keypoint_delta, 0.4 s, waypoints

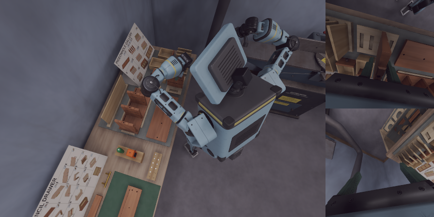R 448 868 871, -24 91 35, -84 -1 -54, 110. L 77 1009 673, -20 98 5, -28 -1 -96, 34. Base. Camera 1182, -3 92 38, 100 3 0

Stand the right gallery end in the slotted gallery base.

R500500500 L500501500510501532491501467 B500500500
